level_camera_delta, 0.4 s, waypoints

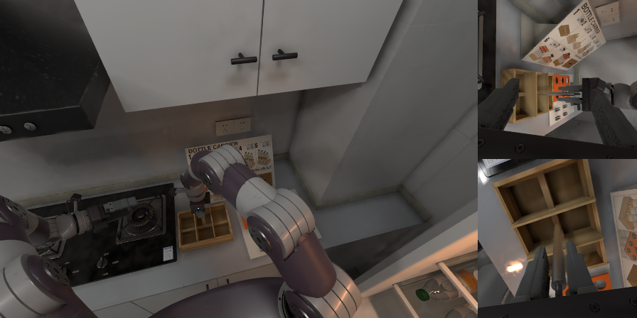R -152 779 440, 0 100 1, -11 0 99, 24. L -388 666 392, 66 43 62, 58 -82 -5, 94. Base. Head -16 47. Camera 1747, 0 73 69, 100 0 0

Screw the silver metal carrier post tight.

R500500500500397500500 L500500500 B500500500
